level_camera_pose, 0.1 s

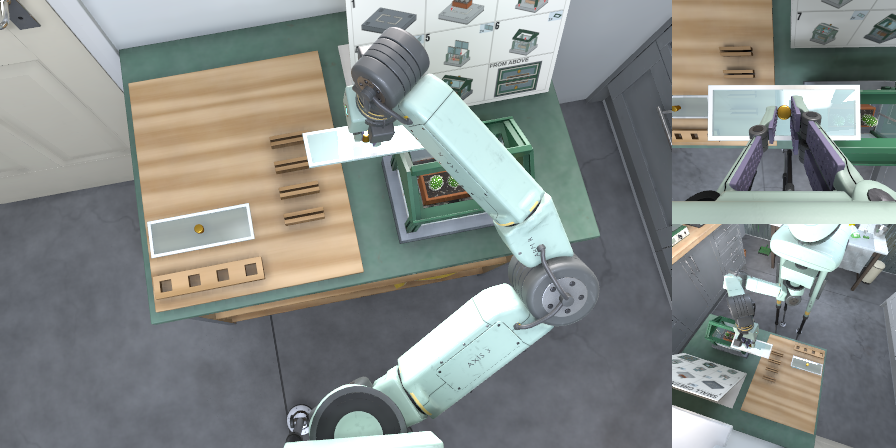R 56 799 332, -4 99 9, 98 3 18, 16. Base. Camera 1035, 1 98 22, 100 -1 0
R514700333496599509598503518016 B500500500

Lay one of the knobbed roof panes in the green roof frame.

R528698334497600504598502518009
